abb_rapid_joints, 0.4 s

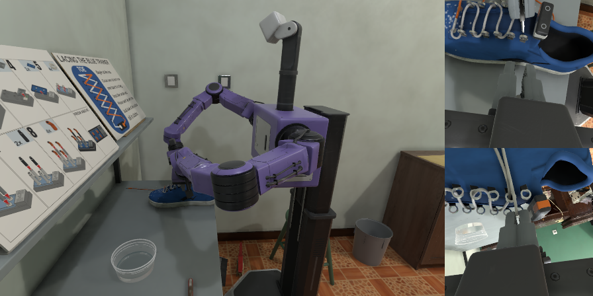R joints 120 40 38 104 2 -59 107, 437 -93 126, -28 66 -70, -96 -24 16, 4. L joints 88 43 79 115 -69 -51 -10, 426 -12 112, 0 -62 -79, -100 -1 0, 12. Torso joints 738. Base. Camera 379 862 567, -11 -94 -31, -99 10 2
T_ROB_R: MoveAbsJ [120.2,39.9,37.9,103.5,1.9,-59.4,106.6], vmax, fine, tool0;
T_ROB_R: g_MoveTo 4.4;
T_ROB_L: MoveAbsJ [87.9,42.9,79.3,115.4,-68.7,-51.0,-9.9], vmax, fine, tool0;
T_ROB_L: g_MoveTo 11.7;
Set_torso [738.2];
Set_base [0.0,0.0,0.0];

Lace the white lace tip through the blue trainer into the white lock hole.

T_ROB_R: MoveAbsJ [116.1,41.0,40.0,102.6,3.8,-59.1,103.1], vmax, fine, tool0;
T_ROB_R: g_MoveTo 0.0;
T_ROB_L: MoveAbsJ [95.1,34.2,74.7,115.4,-75.2,-58.7,14.5], vmax, fine, tool0;
Set_torso [739.3];
